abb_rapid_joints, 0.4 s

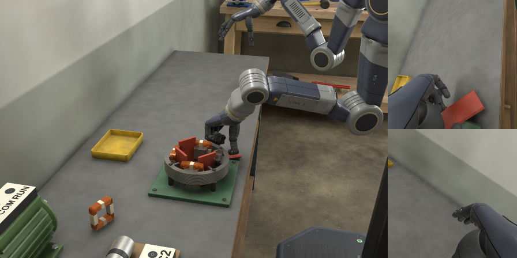R joints 44 24 -13 106 39 -92 -20, 487 -314 1002, 13 19 -97, 98 14 16, 96, tips 15 -12 123, 21 106 124, 4 106 125, -13 107 122, -28 104 102. L joints -46 11 65 99 15 -84 -69, 442 217 828, 3 19 -98, -69 72 12, 30, tips 16 -15 109, 16 -78 109, 6 -43 74, -10 -40 66, -22 -39 60. Torso joints 638. Base. Camera 307 1178 1394, 20 -87 -46, -97 -23 1
T_ROB_R: MoveAbsJ [43.6,24.2,-13.1,106.2,38.7,-92.2,-20.4], vmax, fine, tool0;
T_ROB_R: g_MoveTo 96.0;
T_ROB_R: Set_thumb [14.9,-11.9,123.1];
T_ROB_R: Set_index [21.1,105.6,124.2];
T_ROB_R: Set_middle [3.9,106.2,125.3];
T_ROB_R: Set_ring [-12.5,106.7,121.6];
T_ROB_R: Set_little [-28.2,104.3,102.2];
T_ROB_L: MoveAbsJ [-46.4,10.5,65.4,98.6,15.0,-83.6,-68.9], vmax, fine, tool0;
T_ROB_L: g_MoveTo 30.3;
T_ROB_L: Set_thumb [15.7,-15.2,108.6];
T_ROB_L: Set_index [15.8,-77.8,109.0];
T_ROB_L: Set_middle [6.0,-43.2,74.0];
T_ROB_L: Set_ring [-9.9,-40.4,65.9];
T_ROB_L: Set_little [-21.6,-38.8,59.7];
Set_torso [637.6];
Set_base [0.0,0.0,0.0];

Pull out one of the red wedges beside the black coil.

T_ROB_L: MoveAbsJ [-45.5,11.3,65.2,97.8,14.3,-84.2,-69.4], vmax, fine, tool0;
T_ROB_L: g_MoveTo 31.9;
T_ROB_L: Set_thumb [15.8,-14.3,108.9];
T_ROB_L: Set_index [16.0,-79.5,109.4];
T_ROB_L: Set_middle [6.0,-43.6,74.3];
T_ROB_L: Set_ring [-9.9,-40.2,65.9];
T_ROB_L: Set_little [-21.1,-39.3,59.7];
Set_base [0.0,-0.2,0.0];
